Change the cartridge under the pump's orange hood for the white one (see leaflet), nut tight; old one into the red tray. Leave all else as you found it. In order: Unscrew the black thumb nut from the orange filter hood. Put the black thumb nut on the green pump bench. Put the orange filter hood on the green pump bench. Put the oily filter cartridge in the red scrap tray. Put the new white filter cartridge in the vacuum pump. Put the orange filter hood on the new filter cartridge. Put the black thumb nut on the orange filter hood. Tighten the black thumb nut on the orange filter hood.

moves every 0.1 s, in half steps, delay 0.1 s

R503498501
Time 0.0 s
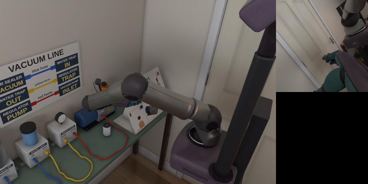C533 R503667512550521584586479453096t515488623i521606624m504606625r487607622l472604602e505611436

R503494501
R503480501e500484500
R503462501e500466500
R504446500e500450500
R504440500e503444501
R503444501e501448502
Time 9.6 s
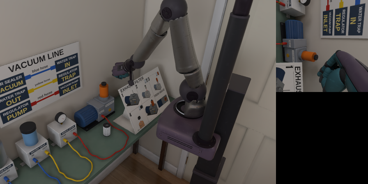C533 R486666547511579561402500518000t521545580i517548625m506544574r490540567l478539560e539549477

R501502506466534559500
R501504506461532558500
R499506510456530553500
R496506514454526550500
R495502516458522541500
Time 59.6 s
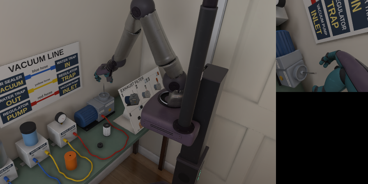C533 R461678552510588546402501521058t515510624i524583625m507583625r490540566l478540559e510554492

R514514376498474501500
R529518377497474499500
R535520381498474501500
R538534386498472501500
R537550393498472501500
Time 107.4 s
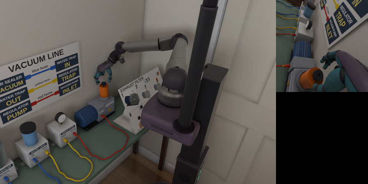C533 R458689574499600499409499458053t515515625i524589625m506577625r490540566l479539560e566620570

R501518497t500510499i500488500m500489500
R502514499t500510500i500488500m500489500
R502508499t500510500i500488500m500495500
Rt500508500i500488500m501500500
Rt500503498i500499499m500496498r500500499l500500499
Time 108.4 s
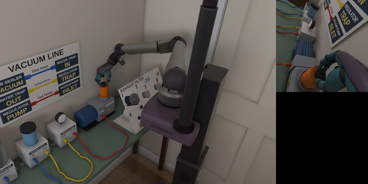C533 R458693574500600499410499456023t516528623i524567624m506566625r490540562l479540556e565622571

R500500496t502524492i499490497r500500497l500500498
Rt502526491i499489497m500483494r500500497l500500498
R502500495t503530488i498487496m499481492l500500498
Rt503533486i498486496m499480491r500501497l500501498
Ri498487496l500501498
Rl500501498
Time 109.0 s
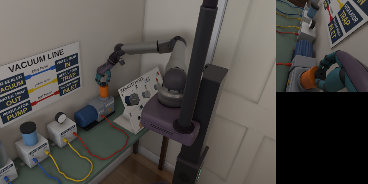C533 R458693574500600499410499456022t516528624i524566624m505565625r490541557l478541552e565622571

R502500495500502500500t503530488i498488496m500482492r500501499
R502500495500526500500t503529489i498489497l500501499
R502500495500556500500t502527490i498490497m500484493r499501499
R502500495500576500500t502525491i498491497r499501499e499392478
R500500496500582500500t502524492i498491498m500485494r499502499
R500502496500574500500t503523492i498492498
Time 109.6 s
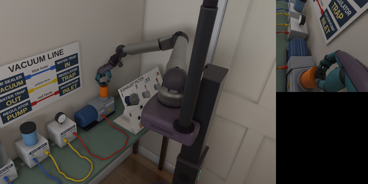C533 R458693574500600500401500488022t514528624i524566624m506565625r490542556l478542551e565605567

R502502495500562500500
R503504496500554500500t505523493i499493498m500486495
R503506494500548500500t506523492m500485494
R504502495500542500500t507525492i499492498
R504500498500538500500m499484494e344420382
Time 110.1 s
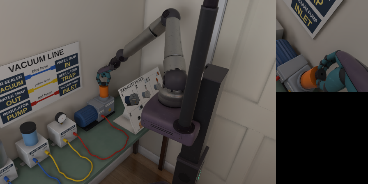C533 R458693573499600500406499533022t511528623i524565624m506566625r489543556l478542551e536572548

R502498499500536500500t511527490i498491497m499481492
R502498499500536500500t512527490
R502498499502532499500
R502498499t513527490
hold
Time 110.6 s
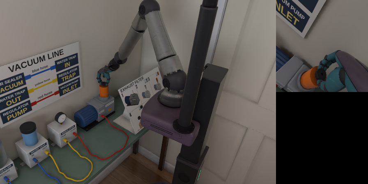C533 R458693574499600500417499556022t509529623i524565624m507566626r489543556l478542551e515565530

R502498499500504500500t513526491m498482492
hold
Rt512525491
R501498497500510500500
R501500497500532500500i498491498m499484493
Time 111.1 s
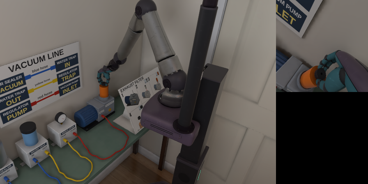C533 R458693574500600500419500558022t513528623i524566624m506565625r489543556l478542551e513565529

R500500496500554500500t511525491
R500498496500568500500
R500498496502572499500i498490497
R499498498502574499500
R498498496502574499500t512523492
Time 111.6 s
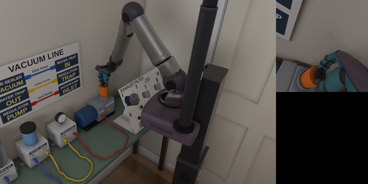C533 R458693574500600500450500587021t513529623i523566625m506564625r489543556l478542551e493569505

R498498496503574501500
R496496497503566501500
R496496497503544501500t515522492i498491497
hold
hold
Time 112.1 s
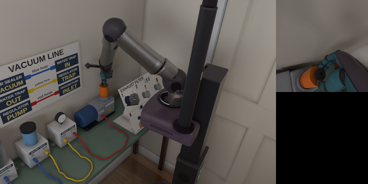C533 R458693574500600501493499600021t509529623i523566625m506565625r489543556l478542551e481579487

R499496498
Rt518522493i498492498
Rt512515496i499495499m499489496
Rt503503499i500499499m500497499
Rt500498500i500501500m500501500
Rt500496500i500503500m500503500
Rt502493500i500507500m500507499r500499501l500500501
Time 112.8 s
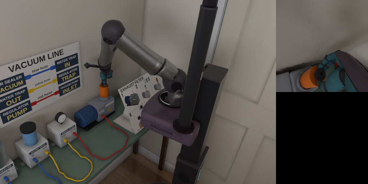C533 R458693574500600501495499600025t508527623i524567625m506567626r489543556l478542551e481579486

Rt505491501i500510500m500509499r500498504l501498503
Rt505493501i500506500r500499503l501497504
Rt504497501i500501501m500503500r500498506l500499503
R503494501t503498501i500500501m500501500r500500504l500499502
R503476501501494502500r500500504l500500502
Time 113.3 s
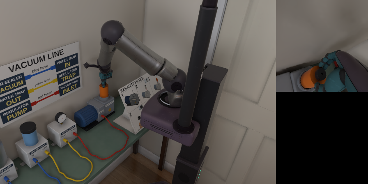C533 R457693573500600501495499600042t513518624i524575625m506576625r490541561l478540555e481579485

R504458500501490502500t501496500i500504500m500503500r500501503
R510446497502486504500r500500502l501500502
R513442491504482503500t500495500i500505500m500505500r500500502
R523442480505476504500l501500502
R534440470507468505500t500495500i500505500m500505500r500499501
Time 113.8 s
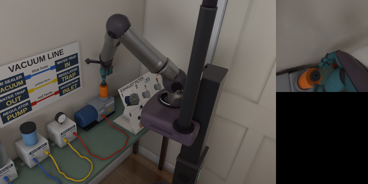C533 R459683572498600503485497599051t515514624i524580626m507580625r490541565l479539557e490568485

R549440460508464507500l500500502
R555440451508462507500t500495500i500505500m500505500
R558440448508460507500m500503500
R553446451507462505500t500497500i500503500m500503500
R544456460505470504500
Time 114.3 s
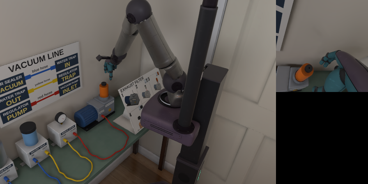C533 R469669563491599508458489590063t515508624i524586626m507586625r490540566l478539559e514552484

R532470471502478504500
R519484485
hold
hold
R502498499500500500500
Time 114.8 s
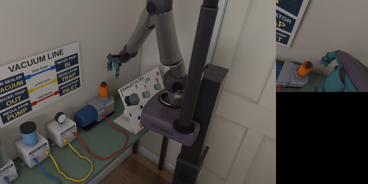C533 R474664558489599509447487584065t514507624i524587626m507587625r490540566l478539559e524547485

hold
hold
R503500501
hold
hold
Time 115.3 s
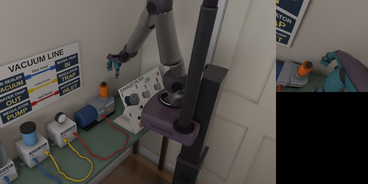C533 R474664558489599509447487584065t514507624i524587626m507587625r490540566l478539559e524547485

hold
hold
R504498503
R505498504
hold
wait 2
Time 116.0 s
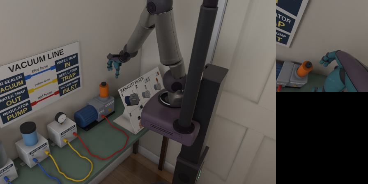C533 R474664558489599509447487584065t514507624i524587626m507587625r490540566l478539559e524547485

hold
hold
hold
hold
hold
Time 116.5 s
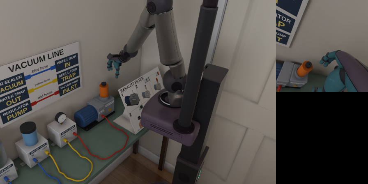C533 R474664558489599509447487584065t514507624i524587626m507587625r490540566l478539559e524547485

hold
hold
hold
hold
hold
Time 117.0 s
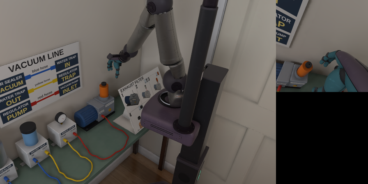C533 R474664558489599509447487584065t514507624i524587626m507587625r490540566l478539559e524547485

done
